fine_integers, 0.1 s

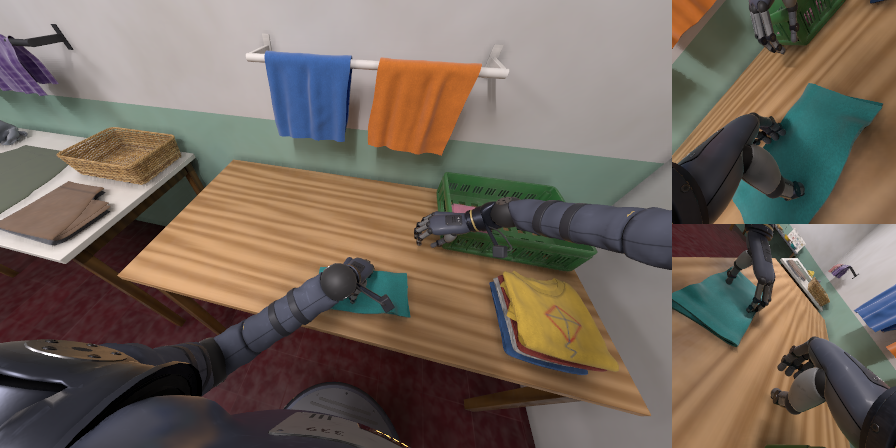R 600 -153 75, 14 18 -97, -4 98 17, 28, tips 15 26 124, 21 68 125, 4 68 125, -13 69 121, -28 71 109. L 436 22 21, 2 0 -100, -96 28 -2, 78, tips 15 0 124, 21 -93 125, 4 -93 125, -13 -94 122, -28 -95 107. Base. Head 14 48. Camera 126 19 628, 65 16 -74, 24 -97 0
60017,-15348,7495,-428,29883,2641,2754,1508,2575,12431,2126,6844,12544,408,6814,12526,-1264,6850,12136,-2753,7057,10911,43615,2227,2067,-18702,25055,-134,7817,1526,-8,12436,2122,-9331,12519,428,-9319,12519,-1259,-9409,12167,-2756,-9464,10718,0,0,0,2427,8387

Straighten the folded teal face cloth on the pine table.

60029,-15346,7483,-428,29886,2641,2718,1449,2555,12500,2123,6804,12541,412,6739,12530,-1262,6856,12133,-2747,6992,10913,43942,2194,1954,-17594,25851,-142,7764,1502,-15,12437,2090,-9281,12518,460,-9329,12523,-1255,-9361,12167,-2756,-9450,10722,11,1,-1,2403,8388
